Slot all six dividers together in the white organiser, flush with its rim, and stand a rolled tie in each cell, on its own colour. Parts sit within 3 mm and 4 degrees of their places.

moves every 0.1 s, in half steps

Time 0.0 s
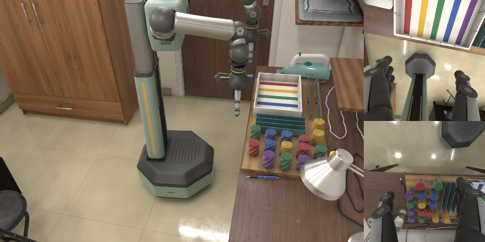C538 R547703545500600500515500599126t500425645i523574647m500574647r477574647e475611551 L580711662500600501485500401126t500576645i523426647m500426647r477426647e569620733

R498498502 L498498502
Lt500496500i500504500m500504500r500504500
L498496502t500492500i500508500m500508500r500508500e495490495
Lt500490500i500510500m500510500r500510500e495488495
Lt500489500i500510500m500510500r500510500
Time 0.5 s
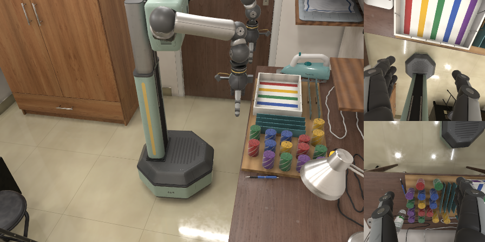C538 R547703545500600500515500599126t500425645i523574647m500574647r477574647e475611551 L580710662500600501485501401117t500569645i523434647m500434647r477434647e568618733

Lt500491500i500510500m500510500r500510500
Lt500492500i500511500m500511500r500511500
Lt500494500i500511500m500511500r500511500
Lt500494500i500511500m500511500r500511500
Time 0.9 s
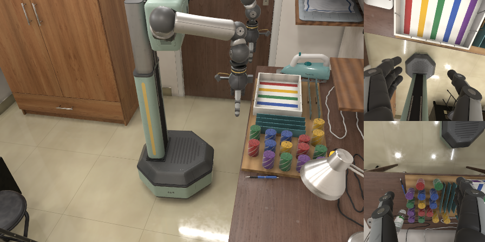C538 R547703545500600500515500599126t500425645i523574647m500574647r477574647e475611551 L580710662499600501485501401095t500559646i523446647m500446647r477446647e568618733

Lt500494500i500511500m500511500r500511500
Lt500493499i500511500m500511500r500511500
Lt500492499i500511500m500511500r500511500
L497496505t500490500i500512500m500512500r500512500
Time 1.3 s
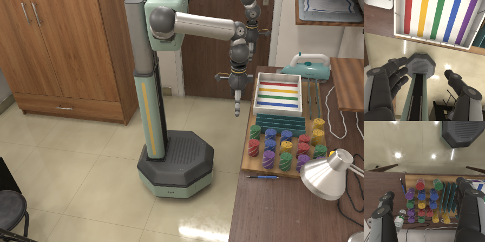C538 R547703545500600500515500599126t500425645i523574647m500574647r477574647e475611551 L580710662500600501485501401075t500552645i523459647m500459647r477459647e568618733

Lt500490500i500512500m500512500r500512500
L497498505t500490500i500512500m500512500r500512500
Lt500490500i500512500m500512500r500512500
Lt500490500i500512500m500512500r500512500
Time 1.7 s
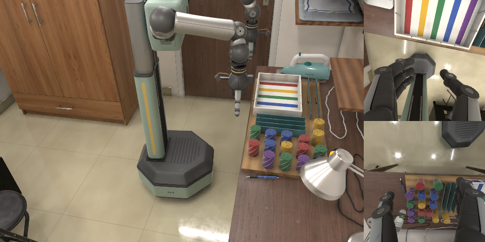C538 R547703545500600500515500599126t500425645i523574647m500574647r477574647e475611551 L580710663500600501485501401051t500542645i523473647m500473647r477473647e568618733

Lt500489500i500512500m500512500r500512500
Lt500488500i500506500m500506500r500506500
R496496503 L498496502t500488500i500505500m500505500r500505500
R496488503e504492501 L498488502t500487500e499492496
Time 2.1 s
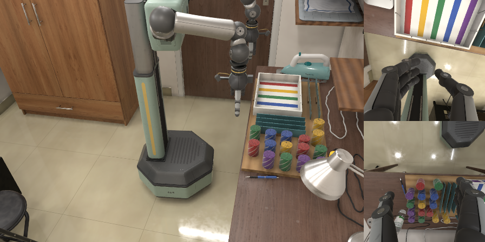C538 R547703544500600500515500599126t500425645i523574647m500574647r477574647e475611551 L580710663499600501485501401029t500530645i523483647m500483647r477483647e568618733

R496476503e504478501 L496476503t500487500e499480496
R498462502e506464501 L496464503t500495499i500503499m500503499r500503499e499466496
R499452504e506458501 L498454502i500501500m500501500r500501500e499458496
R497446505e505454503 L498448502t500497500e497456496
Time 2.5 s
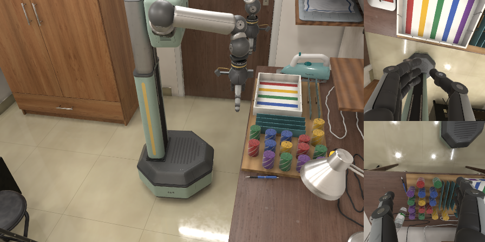C538 R547696545500600500515500599126t500425645i523574647m500574647r477574647e475604552 L580703663500600501485501401017t500520645i523486647m500486647r477486647e568611733

R496450503e505456503 L498452502t500494498i500502499m500502499r500502499e499458496
R496456503e506458501 L498456502t500487496i500506498m500506498r500506498e500462498
R498460502e506460499 L498460502t500483493i500509497m500509497r500509497e501462496
R498460502e506460499 L498460502t500501502i500498501m500498501r500498501e501460496
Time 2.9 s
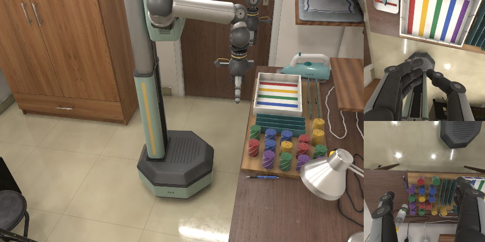C538 R547686545500600500514500599126t500425645i523574647m500574647r477574647e475595552 L580693663500600501485500401003t500510642i523490645m500490645r477490645e568601733

R498456502e506456501 L496456503t500506503e499458496
R496456503e506458501 L497458505e500462498
R496456503e504460501 L499458504e500462498
R498462502e506464499 L498462502e501464496
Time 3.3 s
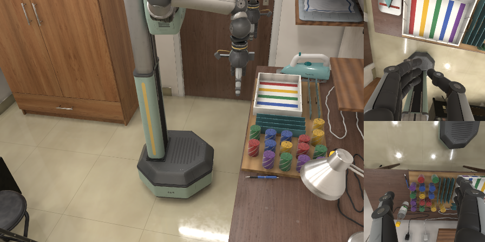C538 R547677545500600500515500599126t500425645i523574647m500574647r477574647e475586552 L580684663500600501485501401012t500515645i523486647m500486647r477486647e568592733

R498458502e506460501 L498458502i500499500m500499500r500499500e501462496
R498458502e506458501 L498460502e501462496
R496468503e506464499 L496470503e501466496
R496482503e508476497 L496482503e503478495
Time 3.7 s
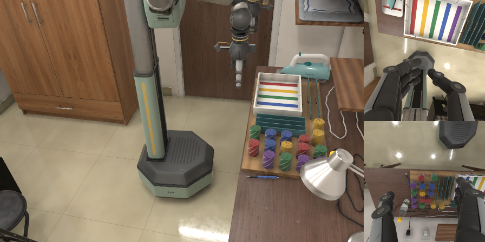C538 R547669544500600500515500599126t500425645i523574647m500574647r477574647e475577552 L580676663500600501485501401013t500516645i523485647m500485647r477485647e568584733

hold
hold
hold
hold
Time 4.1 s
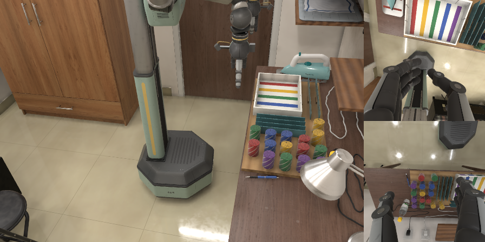C538 R547669544500600500515500599126t500425645i523574647m500574647r477574647e475576551 L580676662499600501485501401013t500516645i523485647m500485647r477485647e568583733

hold
R497496505 B501498498
B505493492
B510486484
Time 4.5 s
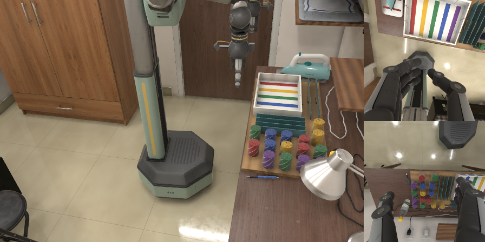C538 R546668543500600500515500599126t500425645i523574647m500574647r477574647e475576550 L580675661500600500484500401013t500516645i523485647m500485647r477485647e569583731

B515478476
B520471468
B524464460
B527458454
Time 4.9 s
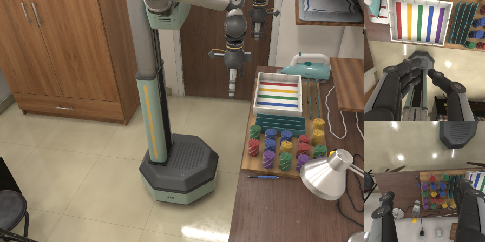C538 R538669522500600500525500597126t500425645i523574647m500574647r477574647e468576536 L583676636499600500474500403013t500516645i523485647m500485647r477485647e579583707

B530453449
B533448443
B535445439
B535443437
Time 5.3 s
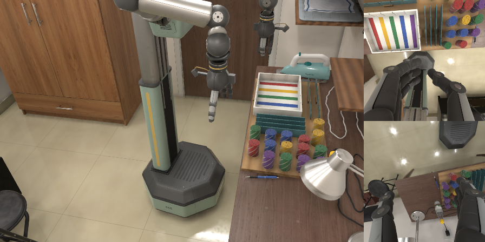C538 R519669488500600500541500591126t500425645i523574647m500574647r477574647e451576513 L582675593500600501459500409013t500516645i523485647m500485647r477485647e590583663

B536441435
B537441436
B537442436
B535444438
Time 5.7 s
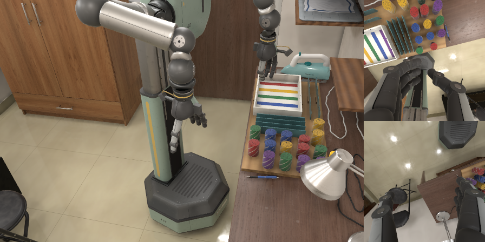C538 R489669452500600500558500582126t500425645i523574647m500574647r477574647e428576491 L572676542500600501442501419013t500516645i523485647m500485647r477485647e593583611

B533447441
B531451446
B528457453
B525462458
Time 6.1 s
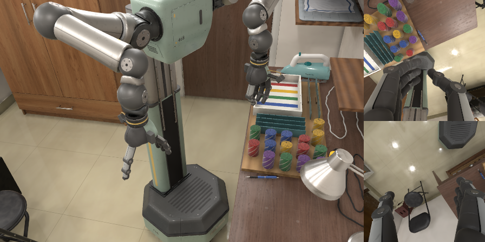C538 R459669427500600500570500571126t500425645i523574647m500574647r477574647e405576476 L555676502500600501429501430013t500516645i523485647m500485647r477485647e588583566

B521469465
B516476472
B512483481
B507489488
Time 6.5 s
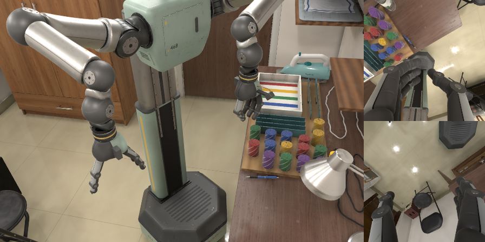C538 R441669416500600500576500564126t500425645i523574647m500574647r477574647e392576469 L544675483500600501423501436013t500516645i523485647m500485647r477485647e583583544

hold
hold
hold
hold
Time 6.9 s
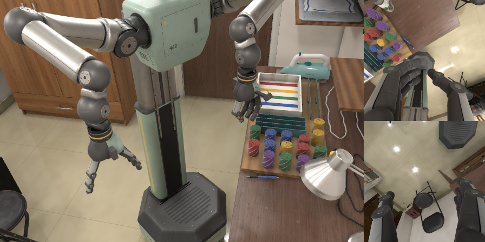C538 R440668416500600499577500564126t500425645i523574647m500574647r477574647e391576469 L543675482500600501423500437013t500516645i523485647m500485647r477485647e582583542

hold
hold
hold
hold
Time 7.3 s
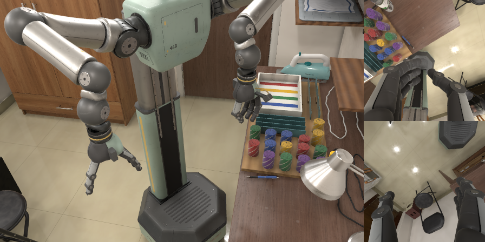C538 R440669415500600500577500564126t500425645i523574647m500574647r477574647e391576468 L543676481500600501423501437013t500516645i523485647m500485647r477485647e581583541

hold
hold
hold
L500500502500498500500
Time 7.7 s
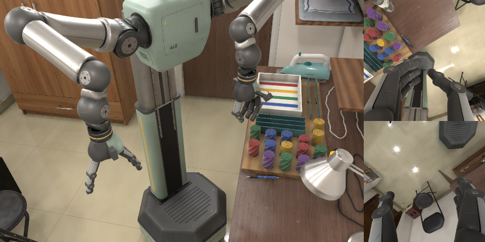C538 R440669416500600500577500564126t500425645i523574647m500574647r477574647e391576468 L543675481500600501423500437013t500516645i523485647m500485647r477485647e581583541

L505502503500492502500
L509504505499486504500
L513506506499480506500
L517508507499474508500
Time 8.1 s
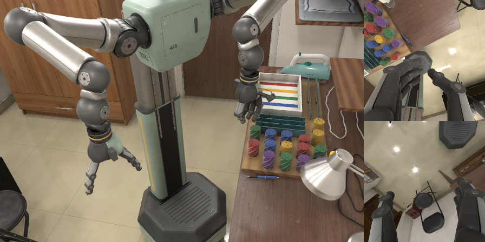C538 R440669415500600500577500564126t500425645i523574647m500574647r477574647e391576468 L545677481497600501429499429013t500516645i523485647m500485647r477485647e584585543

L524512508500466510500
L526516510500460512500
L532518511500454514500
L537522514503448516500
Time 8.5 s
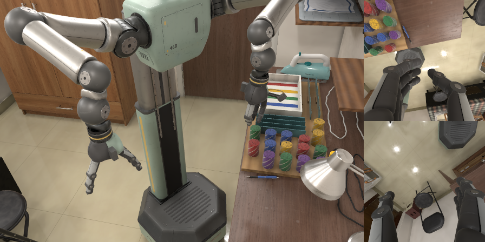C538 R440669415500600500577500564126t500425645i523574647m500574647r477574647e391576468 L550680483489599499453493412013t500516645i523485647m500485647r477485647e592591548

L542526520505442517500e545538539
L546528523505436517500e546540545
L551532526507432517500e547544551
L555538529509426521500e546552557
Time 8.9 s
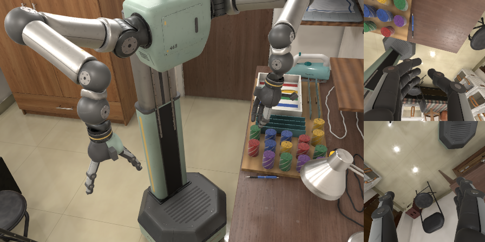C538 R440669415500600500577500564126t500425645i523574647m500574647r477574647e391576469 L560687487477597495500495400013t500516645i523485647m500485647r477485647e603600558

L558542535513422520500e545554564
L562546545515418520500e542554572
L565548552518414521500e540554581
L569552560520410523500e535554588
